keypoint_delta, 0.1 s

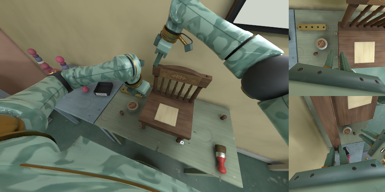R 61 267 419, -27 95 15, -37 4 -93, 15. L -15 379 314, 20 94 28, 82 0 -57, 19. Base. Head 21 52. Camera 648, 0 79 62, 100 0 0

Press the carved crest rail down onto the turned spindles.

R500502500501501503497501494 L500500499 B500500500
